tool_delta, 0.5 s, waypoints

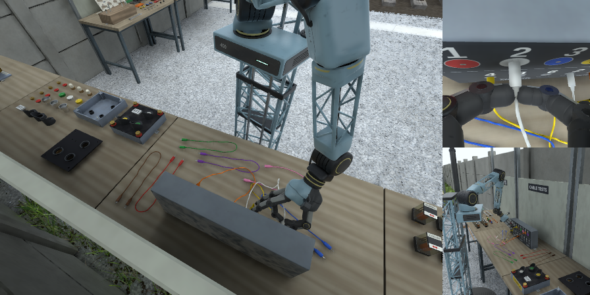R 189 711 229, -45 79 -42, -82 -17 55, 0, tips 0 -13 156, 30 101 174, 0 9 158, -30 97 176. Camera 855, -2 78 62, 100 3 0

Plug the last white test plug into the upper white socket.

R502503499499500501515t500492502i500524483m500510502r500527482
